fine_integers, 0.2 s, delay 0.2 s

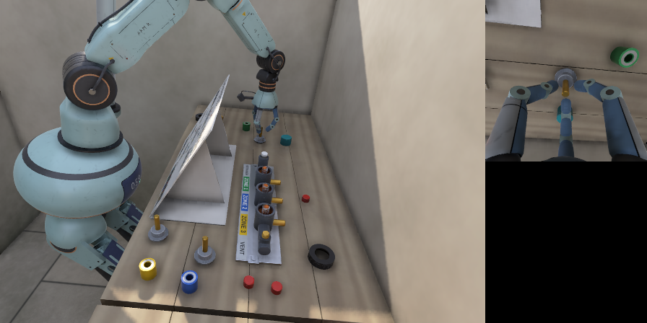R 441 275 62, 0 0 -100, 42 91 0, 30, tips 0 -23 147, 20 12 146, -20 11 146. Base. Camera 370 -713 521, 1 85 -53, 100 4 8
44143,27455,6206,-6809,-30641,-2,2980,0,-2269,14651,1998,1173,14644,-1982,1134,14644,0,0,0

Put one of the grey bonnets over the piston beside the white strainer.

44142,27398,4244,-6813,-30654,-24,3000,0,-2279,14651,2003,1186,14639,-1949,1104,14657,0,-3,0
